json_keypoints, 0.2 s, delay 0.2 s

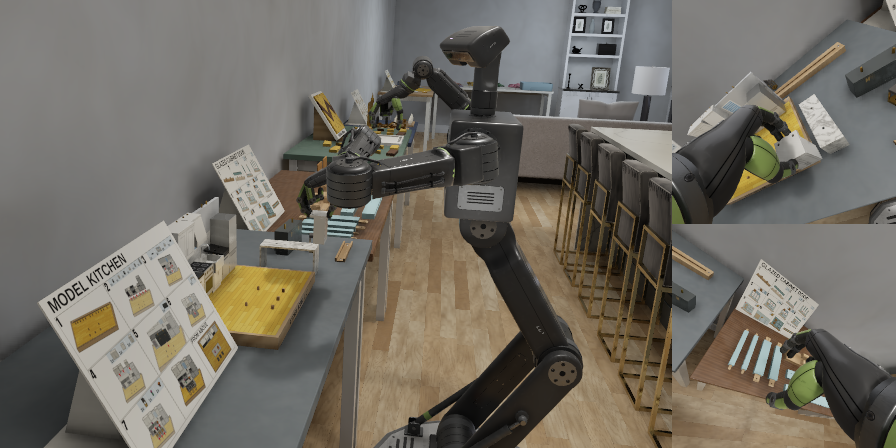R 301 -499 318, 1 -1 -100, 98 -17 1, 67, tips 15 5 125, 24 88 126, 6 88 125, -10 40 66, -22 39 59. L 416 97 162, 4 1 -100, -100 -4 -4, 36, tips 15 -20 124, 24 -71 125, 6 -71 125, -10 -42 56, -22 -42 51. Base. Camera 131 1687 598, 14 -95 -28, -99 -16 4
{"right": {"points": [299.4, -498.1, 437.6, 257.7, -491.3, 317.1, 343.9, -506.4, 318.2], "thumb": [14.7, 5.4, 124.6], "index": [24.0, 88.1, 125.6], "middle": [6.2, 87.8, 125.2], "ring": [-9.8, 40.0, 65.8], "little": [-21.5, 39.4, 59.2]}, "left": {"points": [411.8, 96.5, 281.6, 388.2, 96.5, 160.6, 444.2, 98.5, 162.7], "thumb": [14.7, -19.7, 124.1], "index": [24.3, -70.6, 125.2], "middle": [6.4, -71.0, 124.9], "ring": [-10.0, -42.2, 55.9], "little": [-22.0, -41.6, 50.8]}, "base": [0.0, 0.0, 0.000]}

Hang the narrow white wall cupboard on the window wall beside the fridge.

{"right": {"points": [299.8, -497.7, 437.4, 257.7, -491.0, 316.9, 344.3, -506.1, 317.9], "thumb": [14.8, 5.0, 124.5], "ring": [-9.8, 39.9, 65.3], "little": [-21.3, 39.5, 59.3]}, "left": {"points": [505.7, 149.3, 328.4, 489.4, 149.4, 207.7, 530.9, 150.2, 209.2], "thumb": [16.8, -41.8, 119.1], "index": [22.8, -58.7, 122.3], "middle": [6.0, -61.1, 122.0], "ring": [-10.4, -41.7, 56.5], "little": [-21.7, -41.6, 50.7]}, "base": [-0.1, 0.1, 0.000]}
